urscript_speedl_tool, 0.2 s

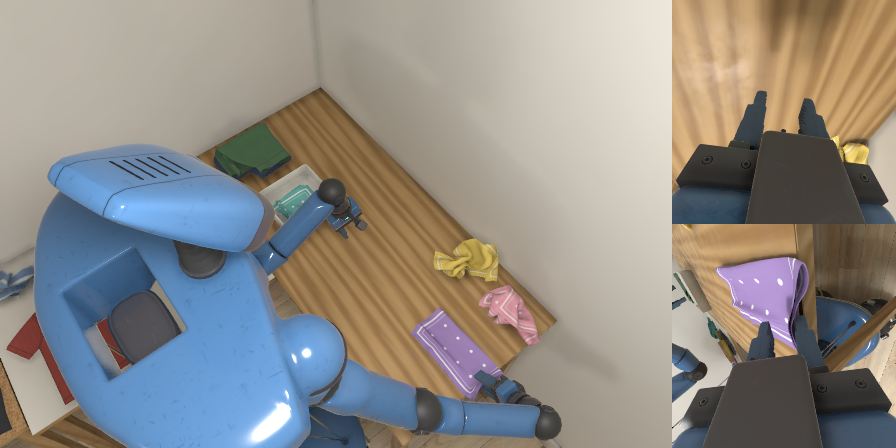R 323 1545 438, -46 63 63, 38 78 -51, 28. L -26 1476 886, 20 98 6, 82 -20 54, 40. Base. Camera 2378, -4 85 52, 100 5 0

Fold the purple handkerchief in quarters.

speedl(in_tool([0.003, 0.043, -0.001, 0.00, 0.00, 0.00]), a=5) # right
rq_move(179) # right
speedl(in_tool([0.000, 0.000, 0.000, 0.00, 0.00, 0.00]), a=5) # left
rq_move(147) # left
set_base([0.000, 0.000, 0.00])
